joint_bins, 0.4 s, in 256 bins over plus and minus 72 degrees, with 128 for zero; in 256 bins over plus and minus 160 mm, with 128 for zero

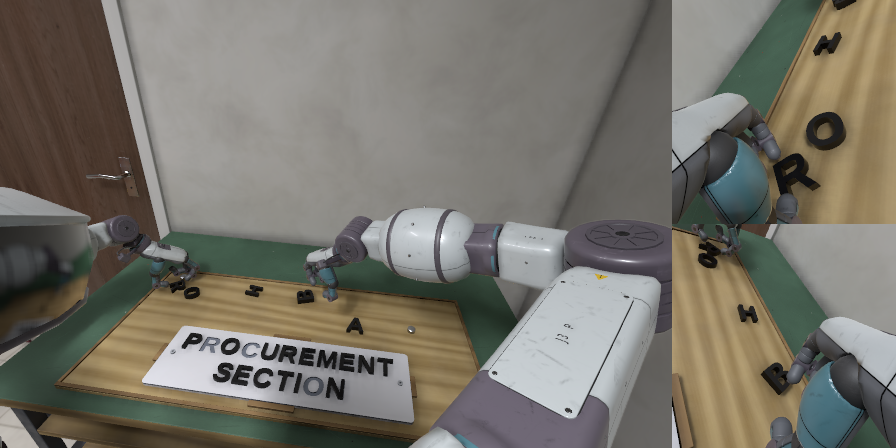R joints 130 55 -121 110 80 -38 26, 719 -198 119, 0 0 -100, 83 56 0, 27, tips 24 25 133, 25 91 135, 9 54 93. L joints 96 46 -83 70 106 -53 -43, 860 286 18, 0 0 -100, -55 83 0, 28, tips 24 -24 134, 25 -92 136, 9 -54 93. Torso joints 498. Base. Camera 28 -204 689, 89 -4 -46, -2 -100 5

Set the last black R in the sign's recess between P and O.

128 128 128 128 128 128 128 59 128 128 128 128 128 128 128 128 128 128 128 128 128 128 128 128 50 128 125 128 129 131 128 128 128 128 128 128 128 128
